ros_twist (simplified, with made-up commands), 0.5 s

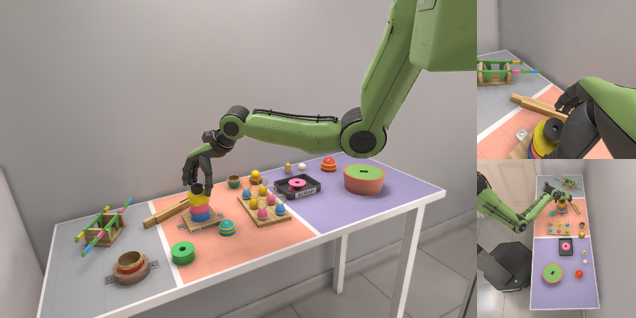R 570 -227 115, 14 22 -97, 85 -52 0, 80, tips 15 -1 124, 21 94 126, 4 94 125, -12 95 121. Base. Camera 236 452 498, 27 -88 -38, -96 -27 -6

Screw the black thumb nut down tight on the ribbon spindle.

twist: {linear: {x: -0.012, y: 0.003, z: 0.095}, angular: {x: -0.18, y: -0.07, z: 0.20}}
gripper: {position: 0.080}
thumb: {thumb_x: 0.000, thumb_y: 0.000, thumb_z: 0.000}
index: {index_x: 0.000, index_y: 0.000, index_z: 0.000}
middle: {middle_x: 0.000, middle_y: 0.000, middle_z: 0.000}
ring: {ring_x: 0.000, ring_y: 0.000, ring_z: 0.000}
cmd_vel: {linear: {x: 0.000, y: 0.000}, angular: {z: 0.000}}
